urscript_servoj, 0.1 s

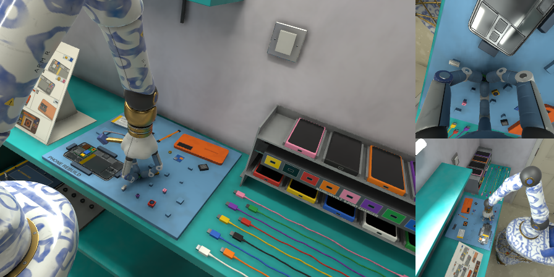R joints 24 29 22 127 -23 28 14, 417 -32 821, 0 0 -100, 100 2 0, 10, tips 0 -14 133, 10 6 133, -12 7 133. Torso joints 504. Base. Camera -34 -390 1375, 76 30 -57, 47 -87 17
servoj([0.4251, 0.5019, 0.3833, 2.2196, -0.3967, 0.4857, 0.2463])
rq_move(237)
set_thumb([0.000, -0.014, 0.133])
set_index([0.010, 0.006, 0.133])
set_middle([-0.012, 0.007, 0.133])
set_torso([0.504])
set_base([0.000, 0.000, 0.0000])

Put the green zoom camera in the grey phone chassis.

rq_move(255)
set_thumb([0.000, -0.012, 0.132])
set_index([0.007, 0.004, 0.133])
set_middle([-0.008, 0.005, 0.133])
